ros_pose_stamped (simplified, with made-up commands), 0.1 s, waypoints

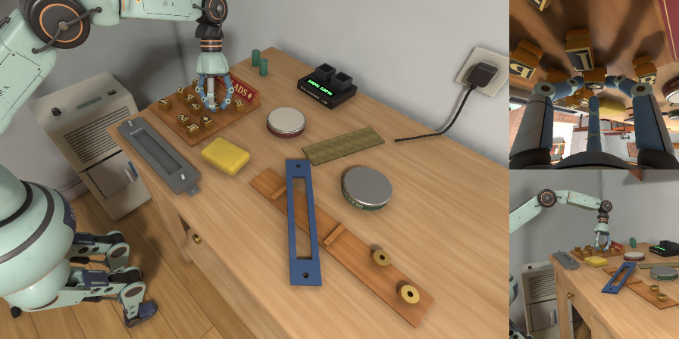R 565 -64 1031, -25 -34 -91, 43 -88 21, 33, tips 0 -25 147, 22 13 147, -21 12 147. Base. Camera 270 -696 1577, 36 52 -78, 82 -57 0
pose: {position: {x: 0.5655, y: -0.0640, z: 1.0309}, orientation: {x: 0.955, y: 0.200, z: -0.161, w: 0.145}}
gripper: {position: 0.0335}
thumb: {thumb_x: 0.0000, thumb_y: -0.0249, thumb_z: 0.1467}
index: {index_x: 0.0217, index_y: 0.0128, index_z: 0.1468}
middle: {middle_x: -0.0210, middle_y: 0.0119, middle_z: 0.1466}
base: {forward: 0.0000, left: 0.0000, turn_left: 0.000}

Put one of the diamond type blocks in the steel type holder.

pose: {position: {x: 0.5651, y: -0.0641, z: 1.0316}, orientation: {x: 0.956, y: 0.200, z: -0.161, w: 0.145}}
gripper: {position: 0.0299}
thumb: {thumb_x: 0.0000, thumb_y: -0.0232, thumb_z: 0.1464}
index: {index_x: 0.0199, index_y: 0.0111, index_z: 0.1465}
middle: {middle_x: -0.0199, middle_y: 0.0111, middle_z: 0.1465}
